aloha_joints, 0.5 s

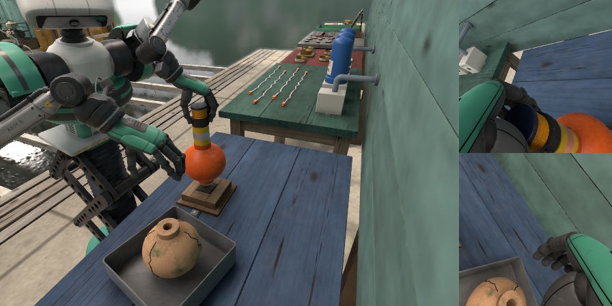R joints 60 56 -38 119 71 -80 15, 490 -168 1009, 1 1 -100, 82 57 1, 80, tips 15 -1 124, 21 95 126, 3 94 126, -12 95 121, -27 94 107. L joints 144 21 -121 119 96 -86 130, 428 79 1022, 0 1 -100, -70 -71 0, 43, tips 15 -18 124, 21 -76 125, 3 -76 126, -13 -69 121, -28 -71 109. Torso joints 236. Base. Camera 868 -474 1335, -45 72 -53, 86 51 -3
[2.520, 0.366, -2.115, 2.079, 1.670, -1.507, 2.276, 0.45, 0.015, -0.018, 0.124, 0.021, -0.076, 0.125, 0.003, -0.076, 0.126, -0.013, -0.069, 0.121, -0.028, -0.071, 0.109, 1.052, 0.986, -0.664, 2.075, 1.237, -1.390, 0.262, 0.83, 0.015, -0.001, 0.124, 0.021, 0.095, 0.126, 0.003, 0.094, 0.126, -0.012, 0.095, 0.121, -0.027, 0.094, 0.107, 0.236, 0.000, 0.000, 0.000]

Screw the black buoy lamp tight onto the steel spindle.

[2.529, 0.808, -2.162, 2.310, 1.394, -0.971, 1.233, 0.31, 0.015, -0.025, 0.123, 0.020, -0.069, 0.125, 0.004, -0.071, 0.125, -0.013, -0.069, 0.121, -0.028, -0.071, 0.109, 1.050, 0.988, -0.663, 2.077, 1.237, -1.388, 0.262, 0.83, 0.015, -0.001, 0.124, 0.021, 0.094, 0.126, 0.004, 0.094, 0.126, -0.012, 0.094, 0.122, -0.028, 0.096, 0.107, 0.236, 0.000, 0.000, 0.000]
